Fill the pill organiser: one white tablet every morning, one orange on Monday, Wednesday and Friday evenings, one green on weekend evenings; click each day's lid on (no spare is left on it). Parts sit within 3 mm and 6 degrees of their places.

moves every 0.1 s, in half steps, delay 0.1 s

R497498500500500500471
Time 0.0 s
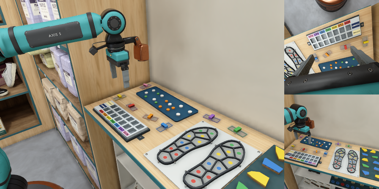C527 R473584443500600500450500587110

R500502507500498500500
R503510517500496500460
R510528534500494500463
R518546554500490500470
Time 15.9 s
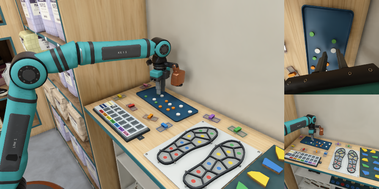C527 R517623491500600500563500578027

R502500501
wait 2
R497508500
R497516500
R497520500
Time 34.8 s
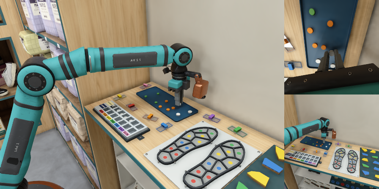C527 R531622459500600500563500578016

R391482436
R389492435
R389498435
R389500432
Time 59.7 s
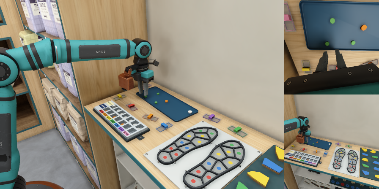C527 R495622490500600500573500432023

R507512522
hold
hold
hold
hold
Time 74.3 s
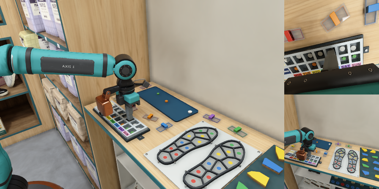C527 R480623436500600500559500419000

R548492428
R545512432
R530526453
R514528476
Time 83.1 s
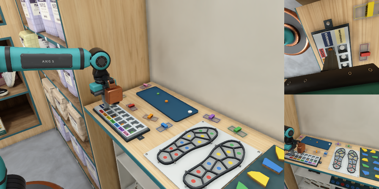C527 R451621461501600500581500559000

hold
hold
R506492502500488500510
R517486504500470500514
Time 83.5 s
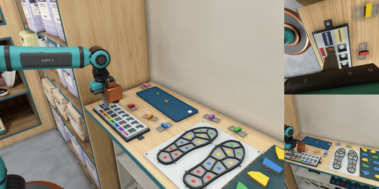C527 R451621461500600500580500560009

R536486511500440500500
R553490515500414500508
R567496520500396500500
R571502520500390500504
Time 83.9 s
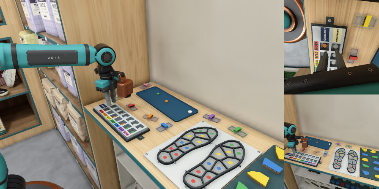C527 R459619464500600500544500590022

R573504522500390500500
R573508522500392500500
R567512520500396500500
R557518516502404501500
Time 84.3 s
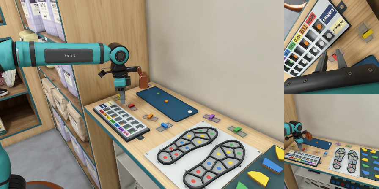C527 R473621468500600499478501598026

R539520510503430500500
R523520506501458498500
R508512503501482498500
hold
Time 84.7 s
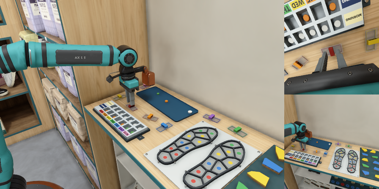C527 R478624469500600500447500585026

R500500500
hold
hold
R498506499
R498514499
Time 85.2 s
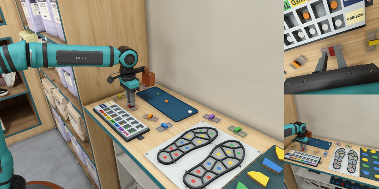C527 R479625469500600500447500585026

R498518499
R498516499
R498510499
R497504500500500500474
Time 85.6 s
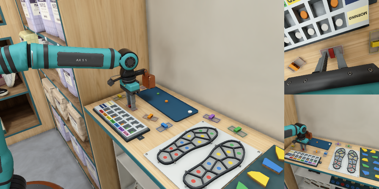C527 R479628469500600500447500585026

hold
hold
R498498499
R498494499
R497480498500502500500
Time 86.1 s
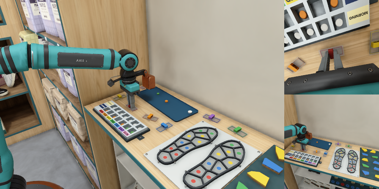C527 R479628469500600500447500585013

R491462499500512500500
R475446494500540500500
R458442490500572500500
R443452487500596500500
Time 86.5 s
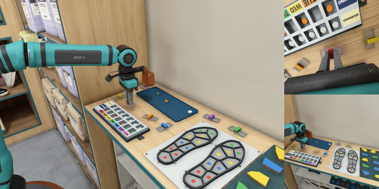C527 R475621468500600500466500594013

R437466485498606499500
R434480486500608500500
R433488485500608500500
R435494484500606500500
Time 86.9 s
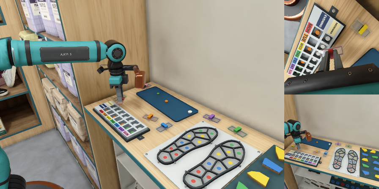C527 R464616466500600501531499595013

R439504486499602502500
R451514490499584502500
R464526492499564502500
R479528495500536500500
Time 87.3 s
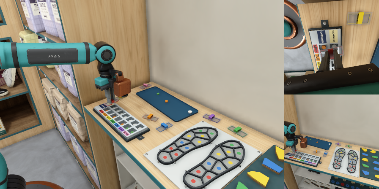C527 R455618464500600500576500565013

R491526496500516500500
R497516498
R498506499
hold
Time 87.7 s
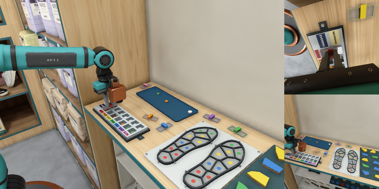C527 R454622464500600500581500559013

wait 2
R498502499
R498506499
R498510499
R498510499
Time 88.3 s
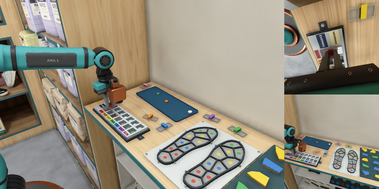C527 R454623464500600500580500559013

R498514499
R498516499
R500522500
R500528500
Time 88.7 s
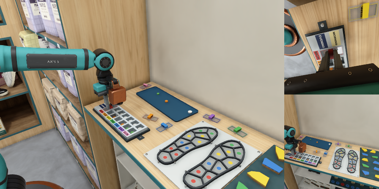C527 R454625463500600500580500559013

R498528499
R498526499
R498516499
R498504499
R498496499
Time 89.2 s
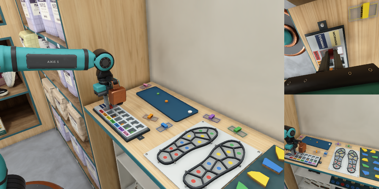C527 R454625463500600500581500559013

R498492499
hold
R497492500
hold
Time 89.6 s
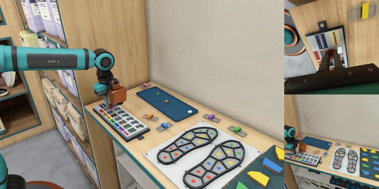C527 R454624464500600500580500559013

hold
hold
R498500499
R498504499
R498504499
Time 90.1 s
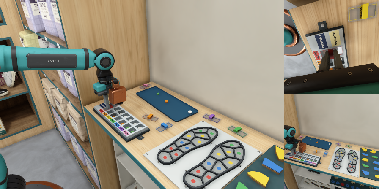C527 R454624464500600500580500559013

hold
hold
R498498499500500500513
hold
hold
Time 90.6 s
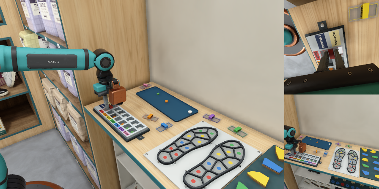C527 R454625464500600500580500559026

hold
R498496499
R502482497500502500500
R512466494500508500500
R537456482500530500500
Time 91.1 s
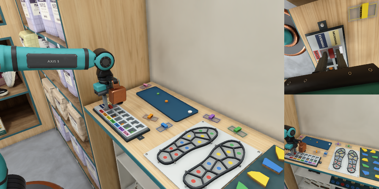C527 R455622463500600500581500558026

R566458473500554500500
R591472461500572500500
R601486456500576500500
R605500454500576500500
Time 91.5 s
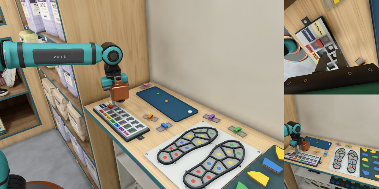C527 R469617457500600500597500524026

R605506454500576500500
R608512454498576499500
R605516454498576499500
R596522457498572499500
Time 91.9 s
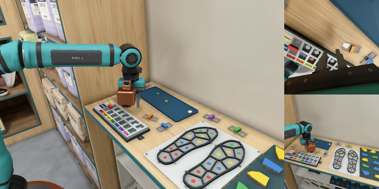C527 R488619449500600500597500476026

R581524464500566500500
R556524476500546500500
R532522486498528499500
R512512494
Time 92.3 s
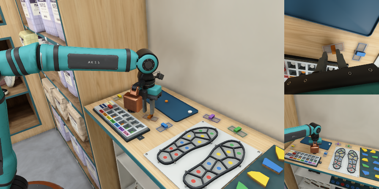C527 R500624444499600500584501447026

R501504498
hold
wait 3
R498496503
hold
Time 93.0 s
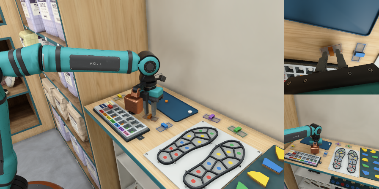C527 R501625444500600500584500445026

hold
R497498500
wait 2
R497506500
R496514499
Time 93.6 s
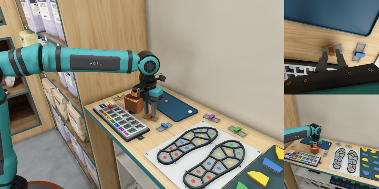C527 R501625444500600500584500445026

R496518499
R497514500
R497508500
R499504502501500498474
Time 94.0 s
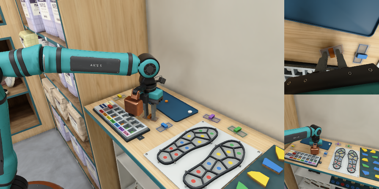C527 R501628444500600500584500445026

hold
hold
hold
R497494500
R494480501500498500500
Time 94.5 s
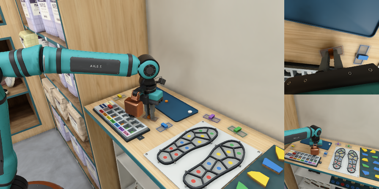C527 R501628444500600500584500445013

R486462502500492500500
R460446511500468500500
R432442521500442500500
R406450527500422500500
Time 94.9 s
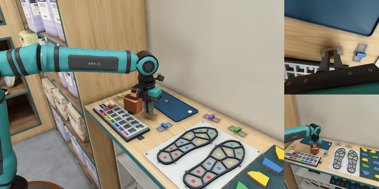C527 R497622445500600500589500455013

R395466529500416500500
R389480533500414500500
R388488534500414500500
R391494534500414500500
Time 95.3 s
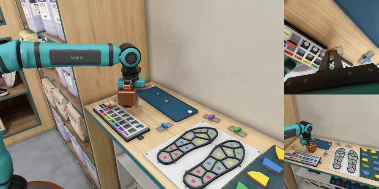C527 R479616450500600500600500506013

R399502529500418500500
R418514523500430500500
R440526516502448501500
R465530508502470501500
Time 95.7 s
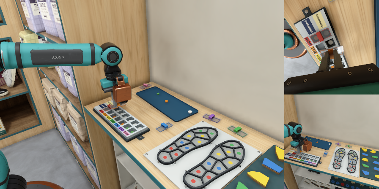C527 R462618456501600500586499552013

R485526504
R494514501
hold
hold
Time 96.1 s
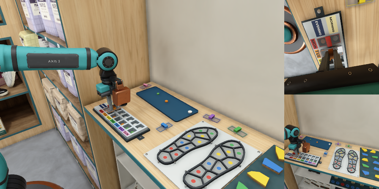C527 R459622457500600500581500559013

hold
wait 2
R501498498
hold
hold
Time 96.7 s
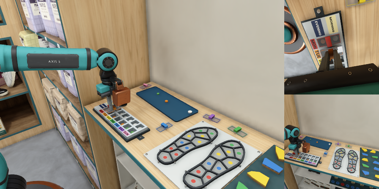C527 R459622456500600501581500559013

hold
R497502500
R497508500500498500500
R497510500
R498510499
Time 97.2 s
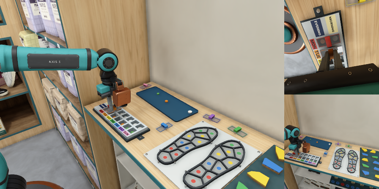C527 R459623457500600500580500559013

R498512499
R498518499
R498524499
R497530500
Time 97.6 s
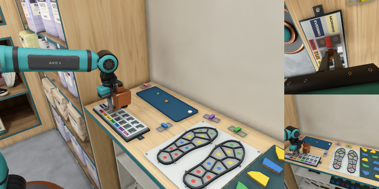C527 R459624456501600501580499560013

hold
hold
R498516499
R498504499
R498498499
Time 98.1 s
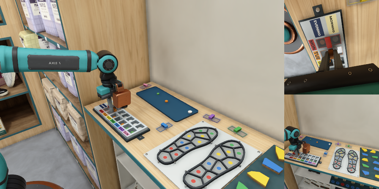C527 R459625457501600500580499559013

R498492499
hold
hold
R497494498500500500500
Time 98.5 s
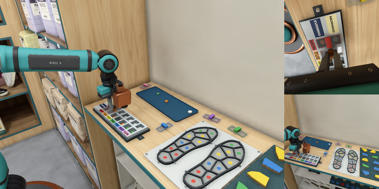C527 R459624457500600500580500559013

hold
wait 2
R499502502
R499506502
hold
